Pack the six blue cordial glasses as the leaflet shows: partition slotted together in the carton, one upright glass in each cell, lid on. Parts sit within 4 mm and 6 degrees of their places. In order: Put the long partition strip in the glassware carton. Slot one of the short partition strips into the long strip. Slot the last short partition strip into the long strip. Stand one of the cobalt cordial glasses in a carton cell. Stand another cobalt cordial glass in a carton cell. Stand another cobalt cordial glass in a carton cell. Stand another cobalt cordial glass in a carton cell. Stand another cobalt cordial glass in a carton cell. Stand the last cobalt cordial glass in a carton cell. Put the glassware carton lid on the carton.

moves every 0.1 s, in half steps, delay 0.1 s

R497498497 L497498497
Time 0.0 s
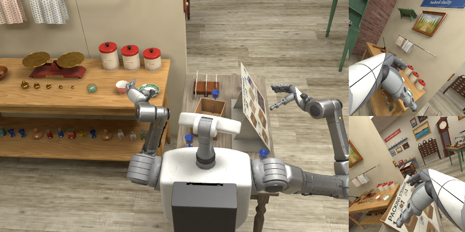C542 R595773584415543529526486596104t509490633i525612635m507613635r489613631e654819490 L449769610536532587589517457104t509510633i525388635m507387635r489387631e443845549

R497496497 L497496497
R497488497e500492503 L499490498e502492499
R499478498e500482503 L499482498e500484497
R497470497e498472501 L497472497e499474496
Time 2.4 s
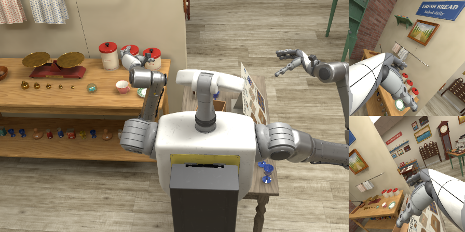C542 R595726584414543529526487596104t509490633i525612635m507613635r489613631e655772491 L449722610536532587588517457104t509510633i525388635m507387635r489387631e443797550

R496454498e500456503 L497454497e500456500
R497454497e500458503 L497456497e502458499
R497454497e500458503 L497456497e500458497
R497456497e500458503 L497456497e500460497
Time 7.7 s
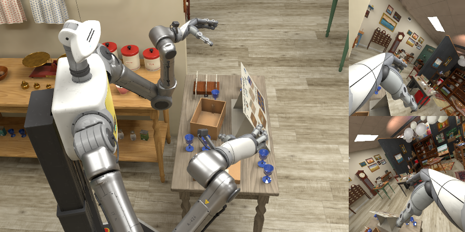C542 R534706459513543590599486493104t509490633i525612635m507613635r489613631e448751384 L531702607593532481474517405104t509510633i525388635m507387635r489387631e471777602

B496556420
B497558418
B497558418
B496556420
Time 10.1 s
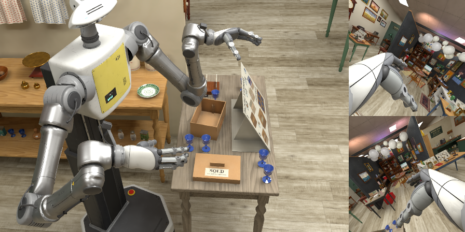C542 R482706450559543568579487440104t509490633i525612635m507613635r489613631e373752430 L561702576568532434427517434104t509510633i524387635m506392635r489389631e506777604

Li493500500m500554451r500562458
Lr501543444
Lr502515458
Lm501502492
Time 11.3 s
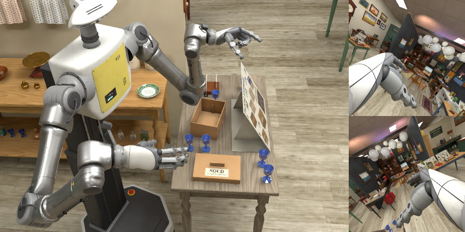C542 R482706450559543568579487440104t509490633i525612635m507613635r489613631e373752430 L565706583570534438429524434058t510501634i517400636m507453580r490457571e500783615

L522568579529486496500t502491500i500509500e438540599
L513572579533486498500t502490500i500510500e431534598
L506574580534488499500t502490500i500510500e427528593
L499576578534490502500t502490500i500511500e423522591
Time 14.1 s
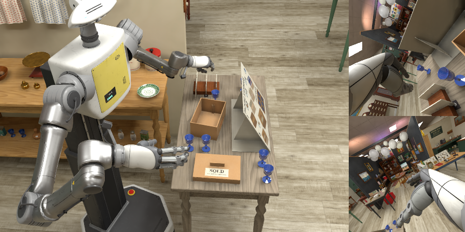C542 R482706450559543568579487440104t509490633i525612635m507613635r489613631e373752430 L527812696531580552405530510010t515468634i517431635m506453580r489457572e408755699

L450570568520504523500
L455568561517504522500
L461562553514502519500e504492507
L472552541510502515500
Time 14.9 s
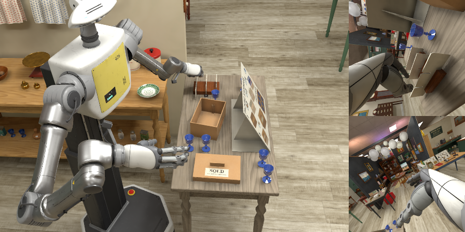C542 R482706450559543568579487440104t509490633i525612635m507613635r489613631e373752430 L514833714516574565402507517010t515468634i517431635m506453580r489457572e407753700

hold
hold
hold
L496512498
L493524498500498500500t500499500i499501500
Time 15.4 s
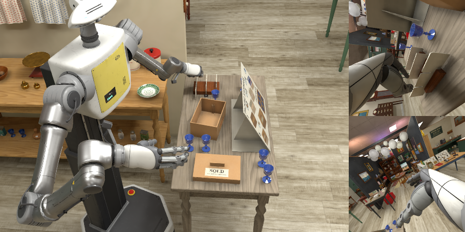C542 R482706450559543568579487440104t509490633i525612635m507613635r489613631e373752430 L514833714516574565402506517010t515468634i517431635m506453580r489457572e407754699

L493534498t501495500i500504500
L496536498
L497532500t501496500i501504500
L499524498t501496500i501504500e506514492
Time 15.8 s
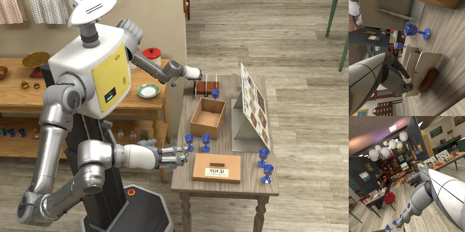C542 R482706450559543568579487440104t509490633i525612635m507613635r489613631e373752430 L513840714515574565401506516004t516464634i517434635m506453580r489457572e407760695

L500514500i500504500e506506498
L498506501t501496500i500504500
Lt501496500i500504500
Li500504500
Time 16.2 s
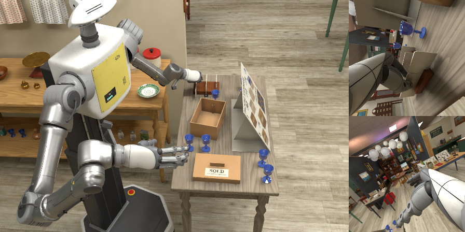C542 R482706450559543568579487440104t509490633i525612635m507613635r489613631e373752430 L513843714515574565401506516000t517460634i517439635m506453580r489457572e407761695

Lt500497500i500505500
Lt501496500
Lt501492498i502508497m500500499r500500499
Lt503477489i505523488m501500497r500500497
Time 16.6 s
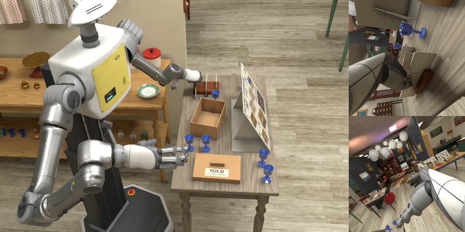C542 R482706450559543568579487440104t509490633i525612635m507613635r489613631e373752430 L513843714515574565402506516000t517458635i517442636m506453580r489457572e407761695

L497498503t505464479i508536477m501500496
L498498504t505461477i508538475r500500497
Lt505462478m500500497r500500497
Lt505462479m500500497r500500497
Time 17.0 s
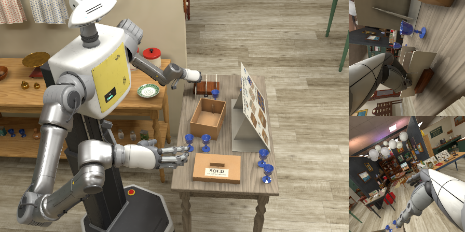C542 R482706450559543568579487440104t509490633i525612635m507613635r489613631e373752430 L513842714515574565402506516000t518455633i518444635m507453576r489457568e407761695

Lt505463479m500500497r500500497
Lt505463478m500500497r500499497
L497490500t505463478m500500497r500499497
L497476500t505463478m500500497r500499497
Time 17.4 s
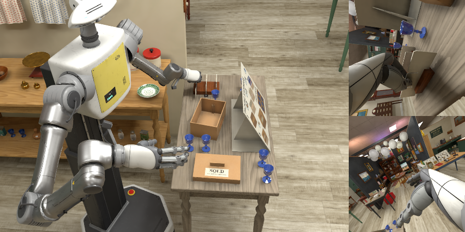C542 R482706450559543568579487440104t509490633i525612635m507613635r489613631e373752430 L513842714515574565402506516000t518455633i518443635m507453572r489456563e407760695

L497458500t505463479m500500497
L497446500t505463479i508538475m500499497r500499498
L501432486t505463479
L505420461500504500500t505463478m500499499r500498499e506444534
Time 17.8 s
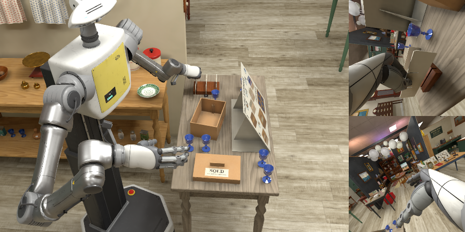C542 R482706450559543568579486440104t509490633i525612635m507613635r489613631e373752430 L513831713516574565402506516000t518455633i518444635m507452568r489455561e406753700

L510424433498506501500t505463479m500499499e514454531
L513442412498506501500t505463479e521480518
L514460397498508501500t505463479e528504508
L516470390497508500500t505463479e531520499
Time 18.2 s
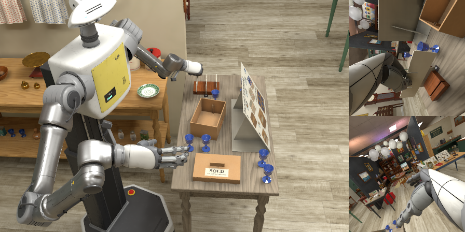C542 R482706450559543568579486440104t509490633i525612635m507613635r489613631e373752430 L516819696518575563402506521000t518455633i518444635m507451568r489453560e410747704

L516480390497508500500t505463479e536536492
L517486389497508500500t505463479e541546486
L516492388498510501500t505463479e545554479
L516494388498510501500t505463479e547560472
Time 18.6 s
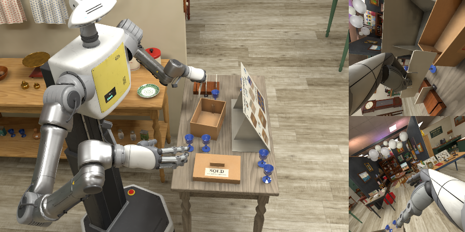C542 R482706450559543568579486440104t509490633i525612635m507613635r489613631e373751430 L519815672522576561404506527000t518455633i518444635m507451568r489453560e418756701

L514498389496508501500t505463479e549566465
L516498388496508501500t505463479e551568458
L516500390496510501500t505463479e553568451
L516500393497510500500t505463479e553566445
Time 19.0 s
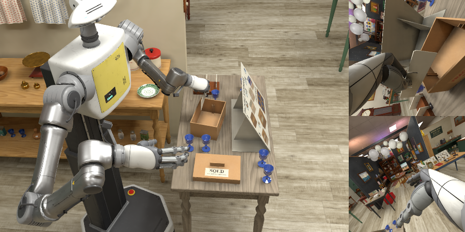C542 R482706450559543568579487440104t509490633i525612635m507613635r489613631e373752430 L523815649526577558406507533000t518455633i518444635m507451568r489453560e428770692

L513502409498508501500t505463479e546556449
L509502434t505463479e534540460
L504502462498502501500t505463479
L501500486497502500500t505463479
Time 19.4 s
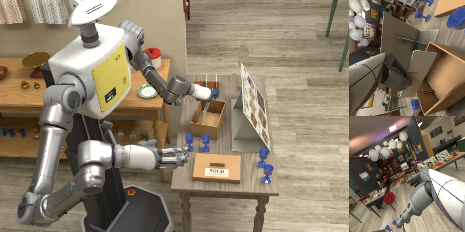C542 R482706450559543568579487440104t509490633i525612635m507613635r489613631e373752430 L525816633527577557407506536000t518455633i518444635m507451568r489453560e435780683

Lt505463479
Lt505463479
Lt505463479
L500502503499500498500t505463479
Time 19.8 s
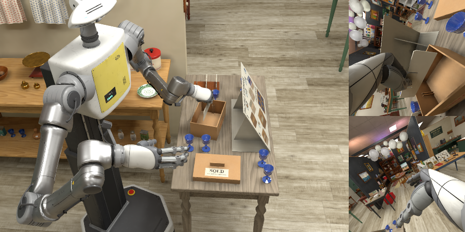C542 R482706450559543568579486440104t509490633i525612635m507613635r489613631e373752430 L525816633528578556407507537000t518455633i518444635m507451568r489453560e435779684

L498508504498502494500t505463479
L497512505498502494500t505463479
L495514504498502494500t505463479
L497512503t505463479
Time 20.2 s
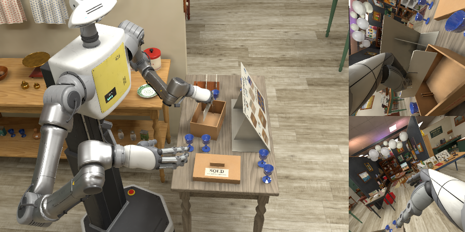C542 R482706450559543568579487440104t509490633i525612635m507613635r489613631e373752430 L525818633531578555408510538000t518455633i518444635m507451568r489453560e433779684

L498512504t505463479
L501510504t505463479
L501510504502500499500t505463479
L498510501503500497500t505463479
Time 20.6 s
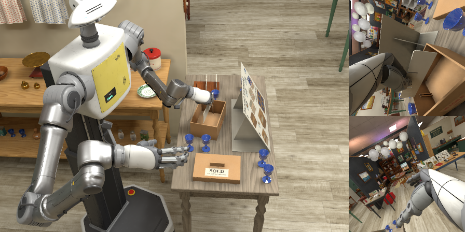C542 R482706450559543568579487440104t509490633i525612635m507613635r489613631e373752430 L526820634532577555408511538000t518455633i518444635m507451568r489453560e432779684

L496512498506500498500t505463479
L497514497506500498500t505463479
L499516498506500498500t505463479
L499518498t505463479
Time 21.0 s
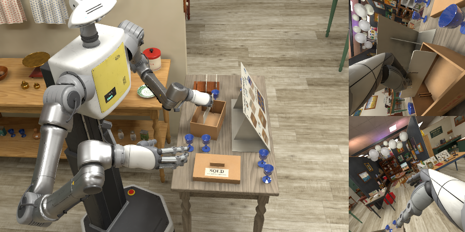C542 R482706450559543568579487440104t509490633i525612635m507613635r489613631e373752430 L525823633533574558408511538000t518455633i518444635m507451568r489453560e432780682

L497520500t505463479
L497514500t505463479
Lt505463479
L498500501500500500500t505463479
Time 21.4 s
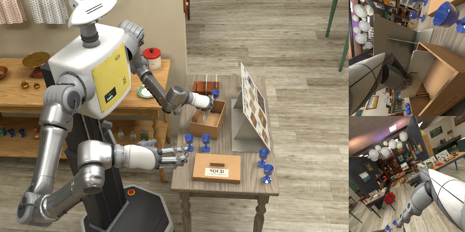C542 R482706450559543568579486440104t509490633i525612635m507613635r489613631e373752430 L525826633534574559408511539000t518455633i518444635m507451568r489453560e431781681

Lt505463479
Lt505463479
L500502503t505463479
L500508503502500499500t505463479
L500514503t505463479
L498516501t505463479
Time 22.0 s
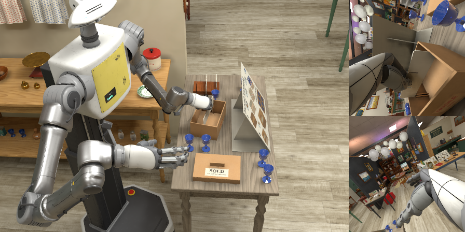C542 R482706450559543568579487440104t509490633i525612635m507613635r489613631e373752430 L525828633534573559408511539000t518455633i518444635m507451568r489453560e431782680

L498518501t505463479e507502499
L498520501t505463479
L500524503t505463479
L500528503t505463479
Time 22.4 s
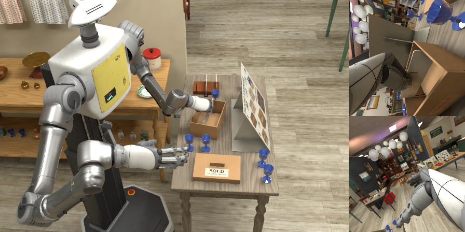C542 R482706450559543568579487440104t509490633i525612635m507613635r489613631e373752430 L525832633534573559408511539000t518455633i518444635m507451568r489453560e432782680

L498530501t505463479
L498532501t505463479
L498532501t505463479
L500532503t505463479
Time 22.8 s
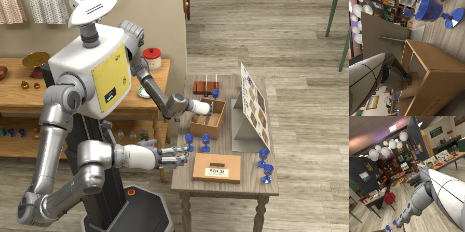C542 R482706450559543568579487440104t509490633i525612635m507613635r489613631e373752430 L525839633534573559408511539000t518455633i518444635m507451568r489453560e431784678

L498528501t505463479
L498522501t505463479
L498514501t505463479
Lt505463479
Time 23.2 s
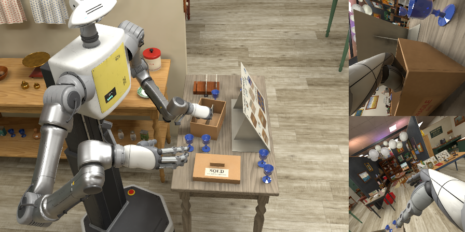C542 R482706450559543568579487440104t509490633i525612635m507613635r489613631e373752430 L525844633534573559408511539000t518455633i518444635m507451568r489453560e431785677

Lt505463479
Lt505463479
Lt505463479
Lt502480492i504521490
L500502503t500501500i500501500
Li500499500
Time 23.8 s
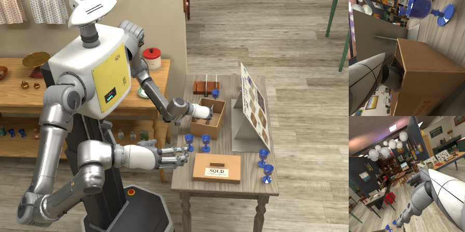C542 R482706450559543568579487440104t509490633i525612635m507613635r489613631e373752430 L525844633534573559408511539000t517456634i518443635m507451568r489453560e431785677

hold
L500492503t500500499i500500499
L500476503i500500499e505494509
L498456501t500504500i500496500m500500501e506490513
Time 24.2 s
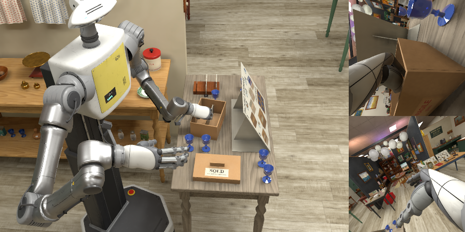C542 R482706450559543568579487440104t509490633i525612635m507613635r489613631e373752430 L526842633534573559408511539000t517458633i518441635m507451568r489453560e431784678

L498442501t498509501i499491500m500500502r500502505
L499436514501498502500t499506501i499493500m500503505r500502506
L500436537t499506500i499494500m500501504r500503507
L503446564498496501500t499504500i499496500m499501508r500501505
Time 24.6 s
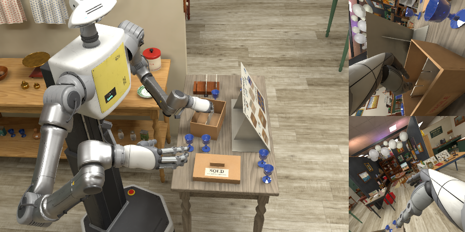C542 R482706450559543568579487440104t509490633i525612635m507613635r489613631e373752430 L526830636533573559408510538006t516465634i517433635m507453572r489456566e431780682

L504462590496492501500r500501504e489446557
L504476605495490504500m500500505r500500503e486438560
L504486611495492504500e483434557
L505490612497492503500m500500502e481436551
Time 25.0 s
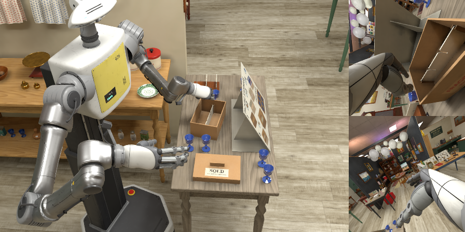C542 R482706450559543568579486440104t509490633i525612635m507613635r489613631e373752430 L526824656528576559406509533010t515468634i516430635m507453578r489457571e428768694

L504492611496490501500m500500502e481438546
L504494611496490501500e482440540
L503498612496492501500e482444534
L503502612497492503500e484450527
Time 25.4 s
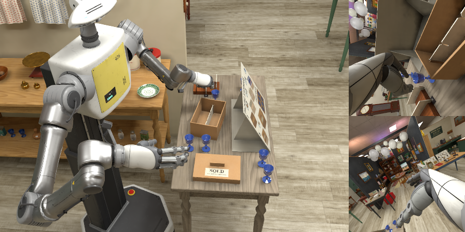C542 R482706450559543568579486440104t509490633i525612635m507613635r489613631e373752430 L528823679523578558404509526011t515468634i516430635m507453580r489457571e424755703

L504504611497492503500e487456522
L504506611496492501500e492462518
L504510611496490501500
L504514608496490501500
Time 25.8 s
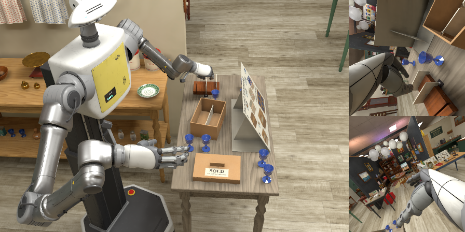C542 R482706450559543568579487440104t509490633i525612635m507613635r489613631e373752430 L528825702518581556402507520011t515468634i516430635m507453580r489457571e422747707

L505522602496492501500
L500528582498494501500
L499530551
L499522523500498500500
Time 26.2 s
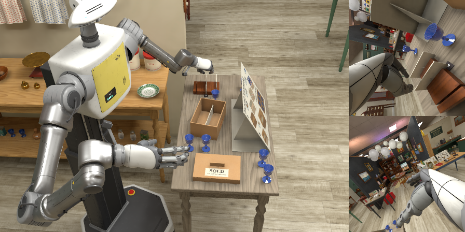C542 R482706450559543568579487440104t509490633i525612635m507613635r489613631e373752430 L529831719514582555401506516011t515468634i516430635m507453580r489457571e422748707

L498510507
L497502500
hold
hold
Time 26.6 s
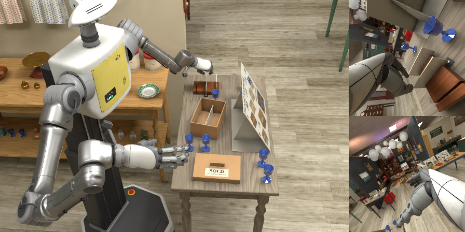C542 R482706450559543568579487440104t509490633i525612635m507613635r489613631e373752430 L529832719514582555401506515011t515468634i516430635m507453580r489457571e422749706

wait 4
L499510498
L497524497499500498500t500499500
L497534500t500496500i500503500e498530483
L497536500e501530483
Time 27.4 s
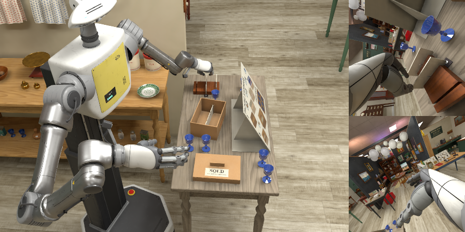C542 R482706450559543568579487440104t509490633i525612635m507613635r489613631e373752430 L529836719514582555401507515010t516468634i516430635m507453580r489457571e422753704

L498532501t500496500i500503500
L497526500t500497500i500503500
L499514498t500497500i500503500
Lt500497500i500504500
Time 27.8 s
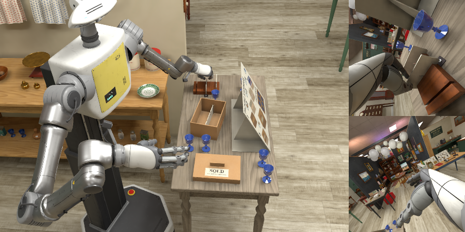C542 R482706450559543568579487440104t509490633i525612635m507613635r489613631e373752430 L529842719514582555401507515003t516463634i517434635m507453580r489457571e423758701

Lt500497500i500504500
Lt500497500i500504500
Lt500497500i500504500
Lt500497500i500504500
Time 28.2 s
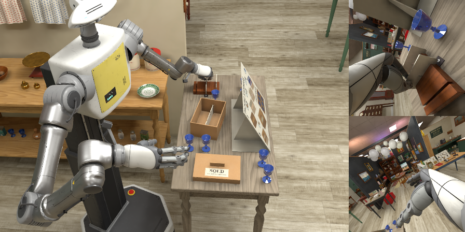C542 R482706450559543568579486440104t509490633i525612635m507613635r489613631e373752430 L529842719514582555401507515000t517460634i517438635m507453580r489457571e423758701

Lt501497500i501504500
Lt501497500i501504500
Lt500500499i500502500
Lt502484494i503517493m500500498r500500498
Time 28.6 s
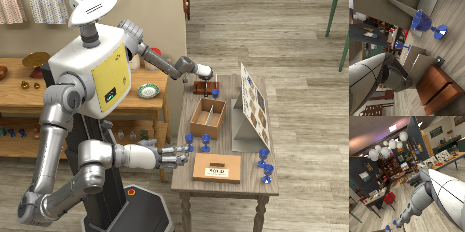C542 R482706450559543568579487440104t509490633i525612635m507613635r489613631e373752430 L529842719514582555401507515000t517458634i518441636m507453580r489457571e423758701

Lt504469485i506531483m500500496r500500497
Lt505460477i508537475r500500497
Lt505461478m500500497r500500497
Lt505461478i508537476m500500497r500500497
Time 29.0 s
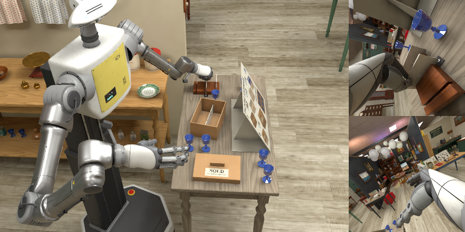C542 R482706450559543568579487440104t509490633i525612635m507613635r489613631e373752430 L529842719514582555401507515000t518456633i518444635m507453576r489456568e423758701

Lt505462478m500500497r500500497
L498494501t505462478m500500497r500500497
L498482501t505462478m500500497r500499497
L498468501500502500500t505462478m500500497r500499497
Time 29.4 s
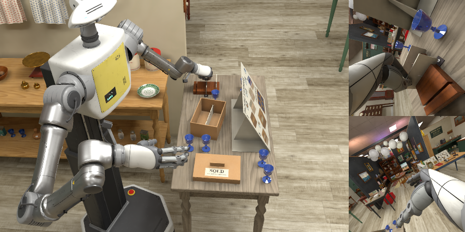C542 R482706450559543568579486440104t509490633i525612635m507613635r489613631e373752430 L529842719514582555401507515000t518455633i518444635m507453573r490456564e422757702

L497456500t505462478m500500497
L498448491500506500500t505462478m500499497r500499498
L496448474502516499500t505462478
L497452457502528499500t505462478m500499498r499499499
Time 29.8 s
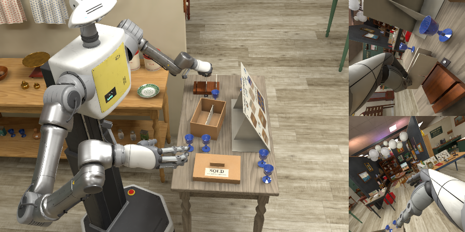C542 R482706450559543568579486440104t509490633i525612635m507613635r489613631e373752430 L529832718516582555402507519000t518455633i518444635m507452569r489455561e421748706

L498460449502534499500t505462478r499499499
L499468445502538499500t505462478
L498474443503538500500t505462478
L499476445500538500500t505462478
